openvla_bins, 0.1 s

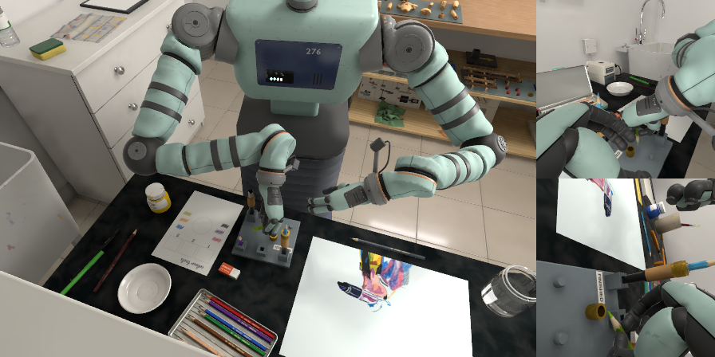R -11 118 775, -37 69 62, 28 72 -63, 0, tips 15 30 90, 15 47 92, 5 37 57. L 112 42 724, -45 5 89, 77 -48 42, 34, tips 13 -16 104, 20 -62 106, 6 -63 105. Base. Camera 1457, 0 -66 -75

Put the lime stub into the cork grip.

128 126 126 129 130 126 0 128 128 128 128 128 128 128 128 128 128 128 128 128 128 128 108 128 128 128 128 128 128 128 128 128 128 128 128
